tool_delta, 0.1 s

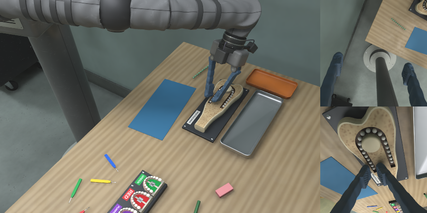R 111 650 650, -30 91 -27, 67 0 -75, 13. L 47 381 957, 0 100 0, -33 0 -94, 124. Camera 697, -6 73 69, 100 8 0

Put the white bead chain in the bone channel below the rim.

R503496494498509495501 L500500500
